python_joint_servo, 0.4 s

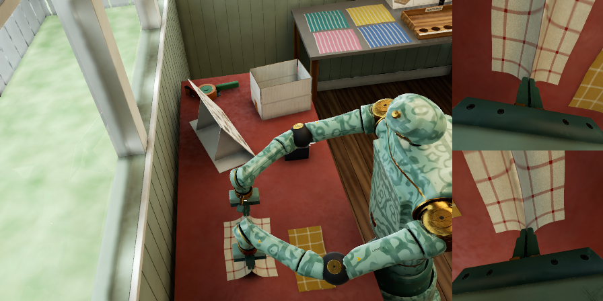R joints 84 10 -79 51 106 -104 -19, 618 -105 65, 1 1 -100, 100 1 1, 2. L joints 79 12 -68 53 100 -111 -16, 618 127 65, 0 -1 -100, -100 -2 0, 2. Torso joints 297. Base. Camera 591 856 1353, 5 -72 -70, -99 3 -11
right.servo_j([1.460, 0.180, -1.386, 0.891, 1.853, -1.810, -0.324])
right.gripper.move(0.002)
left.servo_j([1.373, 0.213, -1.186, 0.931, 1.752, -1.940, -0.280])
left.gripper.move(0.002)
torso.move(0.297)
base.move(0.000, 0.000, 0.000)

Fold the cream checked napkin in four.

right.servo_j([1.510, 0.191, -1.369, 0.904, 1.914, -1.887, -0.290])
right.gripper.move(0.000)
left.servo_j([1.424, 0.202, -1.174, 0.923, 1.811, -2.012, -0.241])
left.gripper.move(0.000)
